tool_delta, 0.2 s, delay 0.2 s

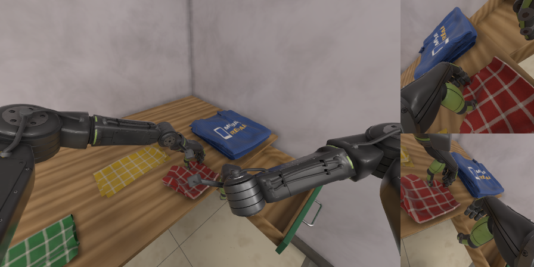R 77 445 306, -7 99 16, 20 -14 97, 46, tips 15 16 124, 21 77 125, 4 77 125, -12 78 121, -28 80 109. L -24 488 452, 0 100 0, -76 -1 -65, 46, tips 15 -16 124, 21 -77 125, 4 -78 125, -13 -78 122, -27 -80 109. Base. Head 0 36. Camera 1295, 0 59 81, 100 0 0

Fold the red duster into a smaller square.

R500500500500500500501t500500500i500500500m500500500r500500500l500500500 L500497512500500500501t500500500i500499500m500500500r500501500l499500500 B500500500 E500501
